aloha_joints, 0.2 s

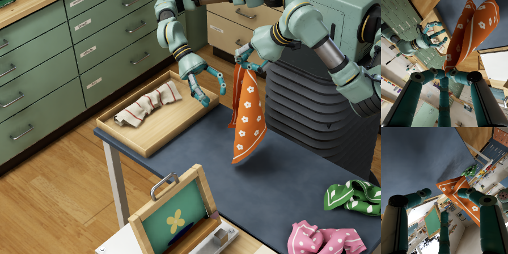R joints 68 61 -66 114 -82 60 115, 469 -140 141, 14 81 -57, -7 58 81, 60, tips 0 -38 147, 33 19 147, -33 19 147. L joints 92 22 -42 90 -121 119 123, 509 18 370, 12 -66 -74, 5 75 -66, 0, tips 0 10 144, 5 -3 143, -5 -4 142. Torso joints 301. Base. Camera 1555 852 1324, -53 -53 -66, -68 73 -5
[1.606, 0.390, -0.741, 1.576, -2.113, 2.080, 2.142, 0.00, 0.000, 0.010, 0.144, 0.005, -0.003, 0.143, -0.005, -0.004, 0.142, 1.192, 1.064, -1.158, 1.989, -1.438, 1.047, 2.004, 0.42, 0.000, -0.038, 0.147, 0.033, 0.019, 0.147, -0.033, 0.019, 0.147, 0.301, 0.000, 0.000, 0.000]

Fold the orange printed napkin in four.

[1.606, 0.390, -0.741, 1.576, -2.113, 2.080, 2.142, 0.00, 0.000, -0.001, 0.138, -0.008, 0.005, 0.134, 0.007, 0.003, 0.134, 1.192, 1.064, -1.158, 1.989, -1.438, 1.047, 2.004, 0.42, 0.000, -0.038, 0.147, 0.033, 0.019, 0.147, -0.033, 0.019, 0.147, 0.301, 0.000, 0.000, 0.000]
